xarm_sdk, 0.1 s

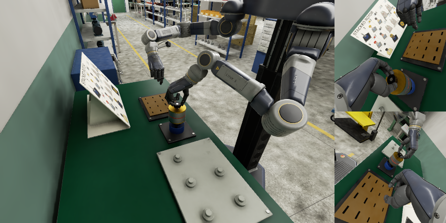R 479 -229 155, 0 0 -100, 0 100 0, 14, tips 15 27 124, 15 67 125, 6 43 74, -10 40 66, -21 39 59. L 477 19 154, 0 0 -100, -82 58 1, 24, tips 18 -28 124, 23 -66 125, 6 -67 124, -9 -40 61, -21 -39 55. Base. Camera 745 612 564, -28 -77 -58, -94 35 -1
right.set_servo_cartesian([478.5, -229.1, 154.9, 179.8, -0.1, 180.0])
right.set_gripper_position(120)
right.move_thumb(14.7, 26.7, 124.3)
right.move_index(15.0, 67.0, 125.4)
right.move_middle(6.2, 43.5, 74.3)
right.move_ring(-10.0, 39.9, 66.1)
right.move_little(-21.4, 39.4, 59.1)
left.set_servo_cartesian([477.0, 19.5, 153.9, 179.7, 0.0, -125.2])
left.set_gripper_position(212)
left.move_thumb(18.0, -27.8, 123.9)
left.move_index(23.4, -66.3, 124.6)
left.move_middle(6.5, -67.2, 124.3)
left.move_ring(-9.4, -40.2, 61.1)
left.move_little(-20.6, -39.4, 55.5)
base.move(0.0, 0.0, 0.0)

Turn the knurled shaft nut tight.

right.set_servo_cartesian([478.8, -229.2, 154.9, 179.8, -0.1, 180.0])
right.set_gripper_position(119)
right.move_thumb(14.6, 26.9, 124.3)
right.move_index(14.8, 66.9, 125.4)
right.move_middle(5.9, 44.0, 73.6)
right.move_little(-21.4, 39.7, 59.2)
left.set_servo_cartesian([479.1, 20.3, 153.9, 179.6, -0.2, -150.2])
left.set_gripper_position(77)
left.move_thumb(15.9, -54.3, 113.8)
left.move_index(22.4, -54.2, 121.1)
left.move_middle(5.5, -54.7, 119.9)
left.move_ring(-9.9, -40.3, 59.4)
left.move_little(-20.7, -39.4, 54.1)
base.move(0.1, 0.0, 0.0)
